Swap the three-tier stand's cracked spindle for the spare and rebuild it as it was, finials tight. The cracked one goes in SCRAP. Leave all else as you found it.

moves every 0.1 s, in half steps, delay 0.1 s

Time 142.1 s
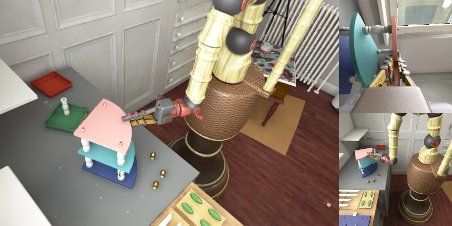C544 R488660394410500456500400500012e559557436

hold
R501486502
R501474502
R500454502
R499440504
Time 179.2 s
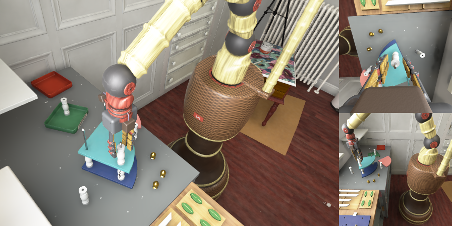C544 R486665366500600501432501426046e548539432

R501520502
hold
hold
hold
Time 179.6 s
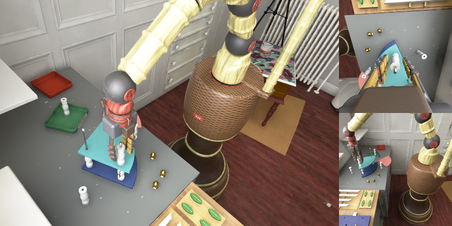C544 R486669366500600501432500426046e546541431

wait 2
R499498504500500500460
R499498504500500500460
R500496502500500500460
R501496502
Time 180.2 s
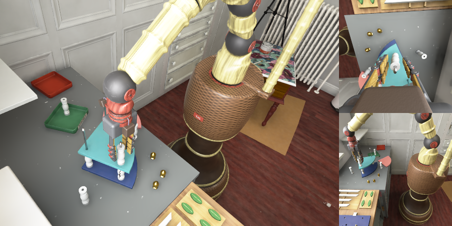C544 R486669366500600501432500426046e546541431

hold
hold
hold
hold
R500496502498500500460
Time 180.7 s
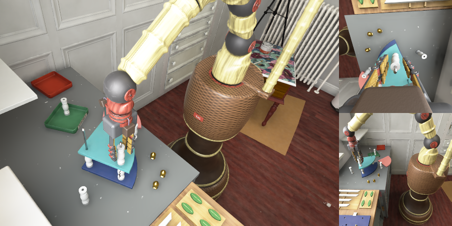C544 R486669366500600501432500426043e546541431

R500496502498500500463
hold
hold
hold
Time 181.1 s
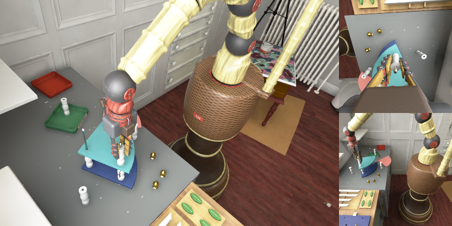C544 R486669366500600500432500426023e546541431

hold
hold
hold
hold
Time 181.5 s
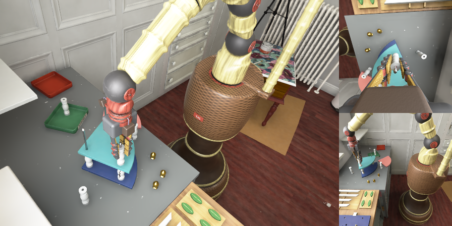C544 R486669366500600500432500426023e546541431

hold
R501486504
R501472504
R501450502
R501434502
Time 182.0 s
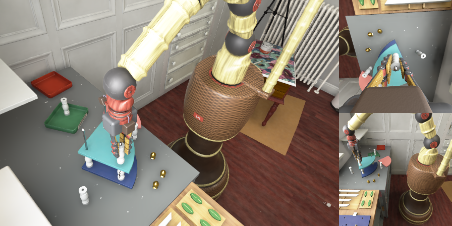C544 R486666366500600500432500426023e547540432

R500422502
R501418504
R501416504
R501418504
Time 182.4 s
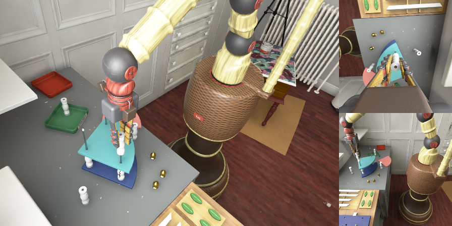C544 R486651366500600500432500426023e550535435

R500422502
R500426502
R497442497
R493460488
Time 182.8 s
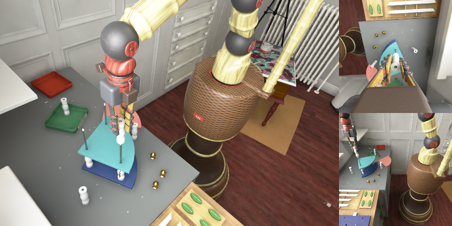C544 R486636366500600500432500426023e553530439

R485486470
R475506449500498500500
R471532440500496500500
R471554440
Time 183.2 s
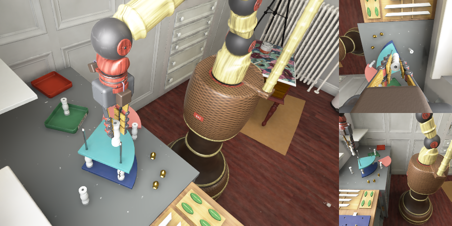C544 R483634360500600500433500426023e551533435

R475578449498496501500
R479594458
R485606470
R487610476
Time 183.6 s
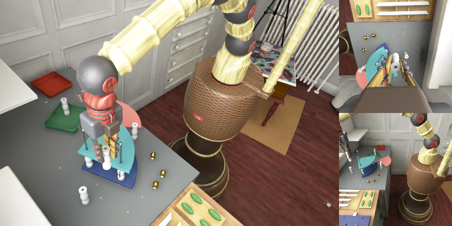C544 R478649348500600501435501424023e544546425

R489612479
R488614481498498500500
R490614481
R490614481
